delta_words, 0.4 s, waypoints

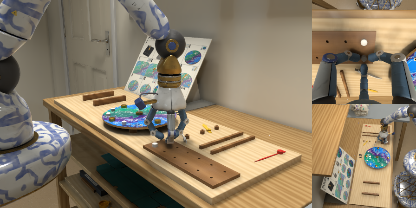R 30 321 767, -2 100 0, -11 0 99, 21, tips 0 -18 132, 16 9 133, -16 9 132. Base. Camera 355, 0 28 96, 100 1 0

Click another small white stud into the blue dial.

R down 7 tipaway 0t500500499i500500500m500500500 B500500500
